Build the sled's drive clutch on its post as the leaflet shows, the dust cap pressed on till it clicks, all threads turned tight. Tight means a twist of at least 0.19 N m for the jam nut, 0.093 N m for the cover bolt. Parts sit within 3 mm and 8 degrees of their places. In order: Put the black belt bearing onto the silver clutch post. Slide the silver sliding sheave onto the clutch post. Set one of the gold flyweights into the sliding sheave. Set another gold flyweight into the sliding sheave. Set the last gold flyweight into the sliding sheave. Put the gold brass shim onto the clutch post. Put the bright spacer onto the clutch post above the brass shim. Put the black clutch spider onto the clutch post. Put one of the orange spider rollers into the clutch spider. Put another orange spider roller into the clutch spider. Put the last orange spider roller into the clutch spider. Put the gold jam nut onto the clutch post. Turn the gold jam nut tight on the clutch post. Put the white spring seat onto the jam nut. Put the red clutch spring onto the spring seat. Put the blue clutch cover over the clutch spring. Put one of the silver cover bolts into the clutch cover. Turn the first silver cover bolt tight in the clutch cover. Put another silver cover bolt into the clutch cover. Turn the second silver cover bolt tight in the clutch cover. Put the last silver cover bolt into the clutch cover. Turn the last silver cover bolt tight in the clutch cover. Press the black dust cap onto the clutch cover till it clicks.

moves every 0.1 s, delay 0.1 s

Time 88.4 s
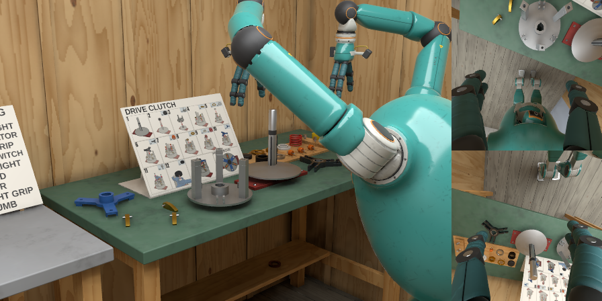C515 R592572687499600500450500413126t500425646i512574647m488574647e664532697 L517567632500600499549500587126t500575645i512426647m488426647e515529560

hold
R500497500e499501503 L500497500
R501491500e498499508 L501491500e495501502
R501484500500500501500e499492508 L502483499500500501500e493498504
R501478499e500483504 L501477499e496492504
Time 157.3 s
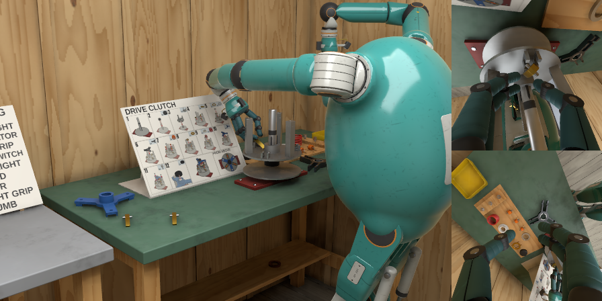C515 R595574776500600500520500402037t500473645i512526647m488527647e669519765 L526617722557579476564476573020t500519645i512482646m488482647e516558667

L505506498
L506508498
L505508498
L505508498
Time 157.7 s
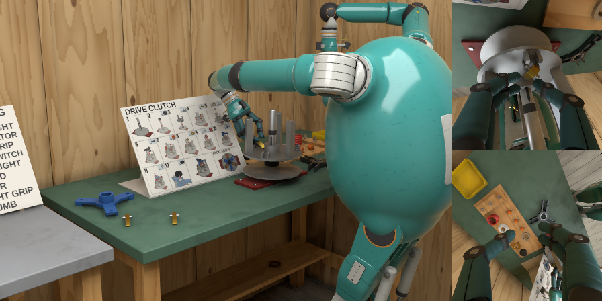C515 R595574776500600500520500402037t500473645i512526647m488527647e669519765 L528619721557579476564476573020t500519645i512482646m488482647e514559665

L505506498
hold
L500501500
Lt500496500i500504500m500504500
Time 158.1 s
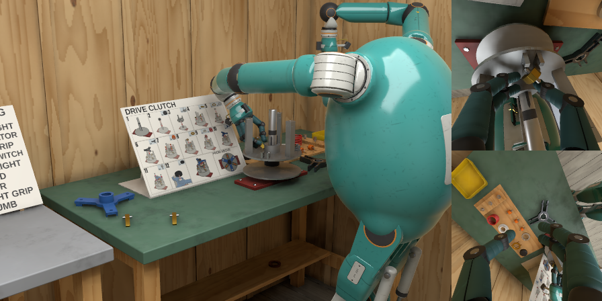C515 R595574776500600500520500402037t500473645i512526647m488527647e669519765 L529621721557579476564476573020t500519645i512482646m488482646e514560664

Lt500495500i500505500m500505500
hold
Lt500495500i500505500m500505500
Lt500495500i500505500m500505500
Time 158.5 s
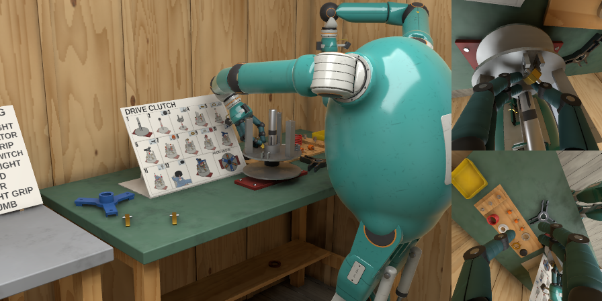C515 R595574776500600500520500402037t500473645i512526647m488527647e669519765 L529621721557579476564476573011t500515645i512486647m488486647e514560664

Li500505500m500505500
Lt500501500i500500499m500505500
Lt500501500m500505500
Lt500498499i500502499m500501500
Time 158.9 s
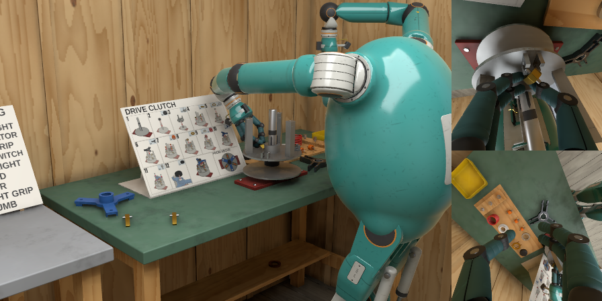C515 R595574776500600500520500402037t500473645i512526647m488527647e669519765 L529621721557579476564476573006t500513646i512487647m488492647e514560664

Lt500494498i500506499m500502499
Lt500490496i500509498m500504497
Lt500488495i500510496m500506496
Li500510496m500505497
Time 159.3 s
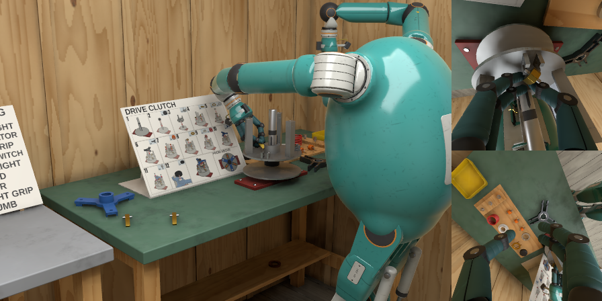C515 R595574776500600500520500402037t500473645i512526647m488527647e669519765 L529621721557579476564476573001t500510645i512488647m488496644e514560664

Lt500491496m500503499
Li500511496
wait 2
L500497500
L501493500
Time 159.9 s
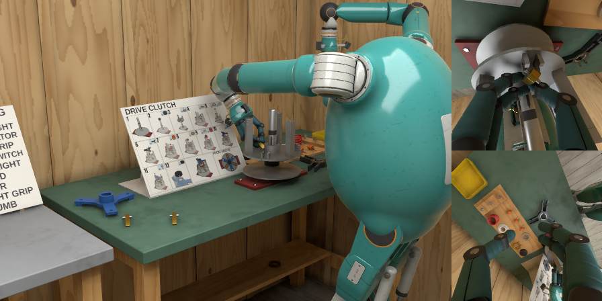C515 R595574776500600500520500402037t500473645i512526647m488527647e669519765 L529621721557579476564476573000t500510645i512488647m488499644e514559664

L501491501499499501500
L501492501499499502500
L501495501498497504500
L501498501496495508500
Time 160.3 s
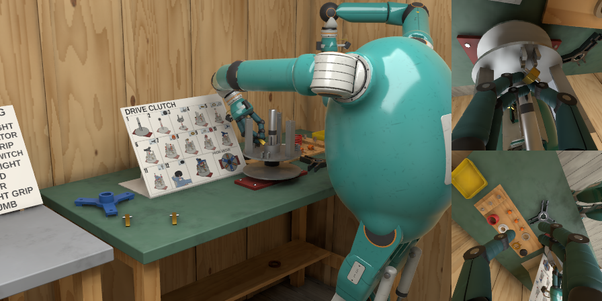C515 R595574776500600500520500402037t500473645i512526647m488527647e669519765 L530618721555580476563480575000t500510645i512488647m488499644e513557664

L501500501494493511500
L502500502492492513500
L502500503492491514500
L502501502492491514500t500492497i500512495
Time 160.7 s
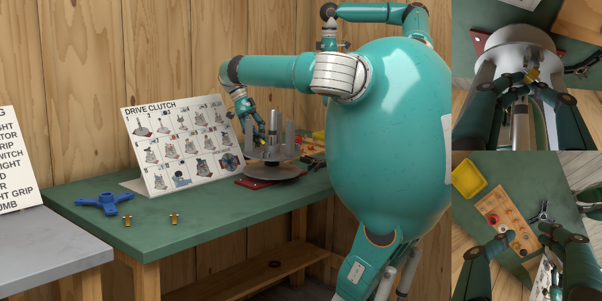C515 R595574776500600500520500402037t500473645i512526647m488527647e669519765 L530618722542586472556500583000t500510645i512488647m488499644e514553666

L502501502492491514500
L502501502492491515500
L502501502492491515500
L502501502493492513500
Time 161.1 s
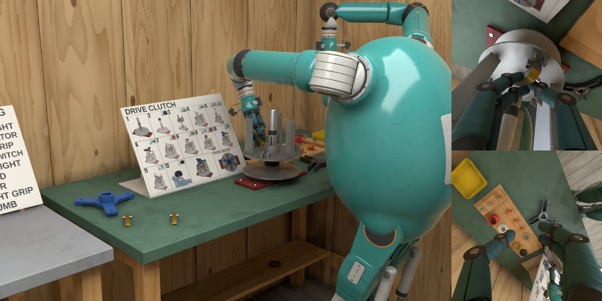C515 R595574776500600500520500402037t500473645i512526647m488527647e669519765 L530619723526590466541522588000t500510645i512488647m488499644e520550670

L502501502494493511500
L501500502495494509500
L500500501496496507500
L501501500497497505500
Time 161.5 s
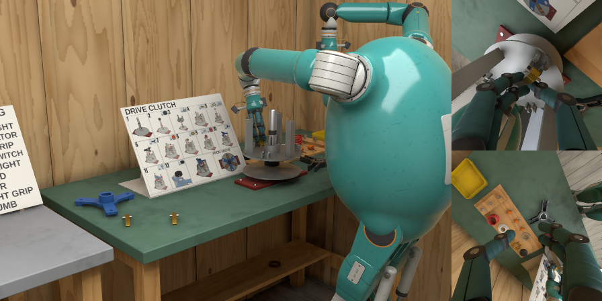C515 R595574776500600500520500402037t500473645i512526647m488527647e669519765 L531619723517590460529534589000t500510645i512488647m488499644e525549674

hold
hold
hold
L500499500500501500500i500513495
L500500501500502500500
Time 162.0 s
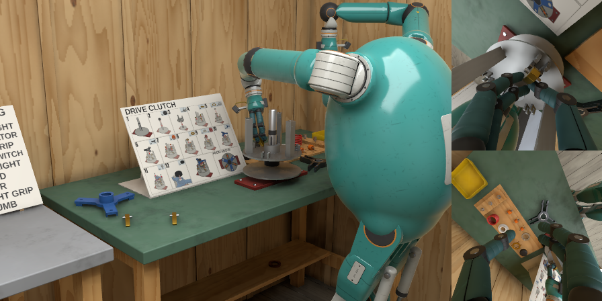C515 R595574776500600500520500402037t500473645i512526647m488527647e669519765 L531619723516590460527535589000t500510645i512488647m488499644e526549674

L501500501
hold
L500501500
L500503500
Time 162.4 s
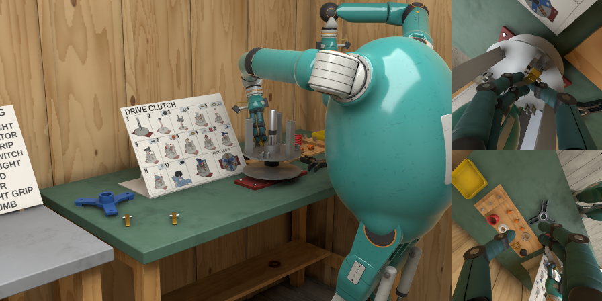C515 R595574776500600500520500402037t500473645i512526647m488527647e669519765 L531619724515590459529535589000t500510645i512488647m488499644e526550675

L500505500
L500505500
L500504500
hold
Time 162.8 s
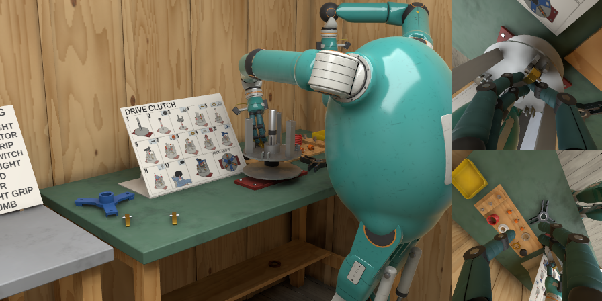C515 R595574776500600500520500402037t500473645i512526647m488527647e669519765 L531621723515590459529535589000t500510645i512488647m488499644e527551675

hold
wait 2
L500501501
L500503501
L500503500
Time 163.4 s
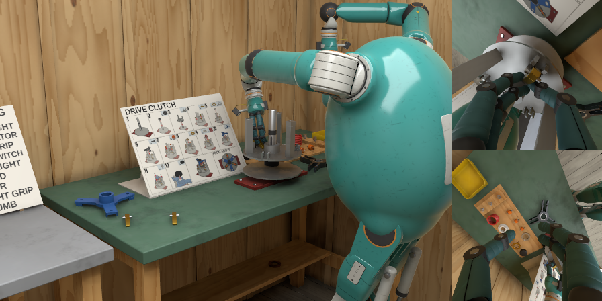C515 R595574776500600500520500402037t500473645i512526647m488527647e669519765 L531622724515590459529535589000t500510645i512488647m488499644e527552675

L499503500t500493497i500514494
L499503500
hold
L499501500
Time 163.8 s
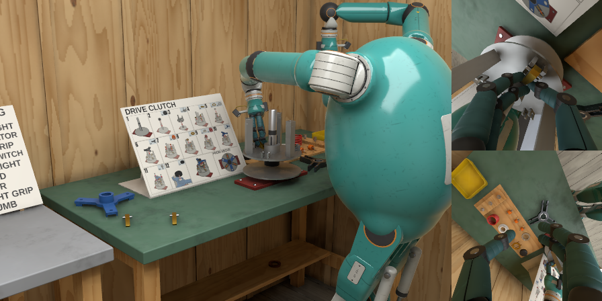C515 R595574776500600500520500402037t500473645i512526647m488527647e669519765 L531623724515590459529535589000t500510645i512489647m488499644e528552675

hold
hold
Lt500496499i500507497
Lt500499500i500501500
Lt500502500i500498500m500498500
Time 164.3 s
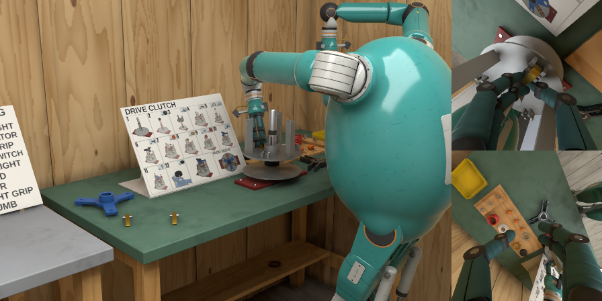C515 R595574776500600500520500402037t500473645i512526647m488527647e669519765 L531623724515590459529535589000t500510645i512488647m488499644e528552675

Lt500503500i500497500m500497500
Lt500504499i500496499m500495500
Lt500507500i500495499m500490501
L500501501t500508500m500489502
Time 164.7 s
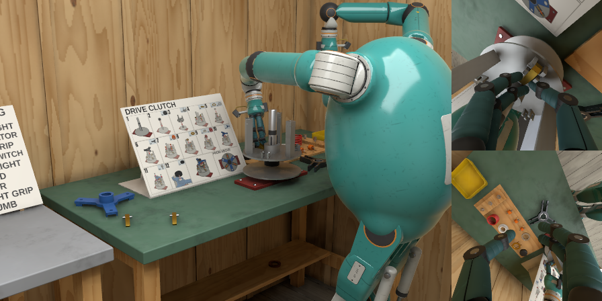C515 R595574776500600500520500402037t500473645i512526647m488527647e669519765 L531623724515590459529535589005t500513645i512485647m488496643e527552675

Lt500508501i500499500m500490503
Lt500507501m500493502
L500501500t500507502
Lt500507502
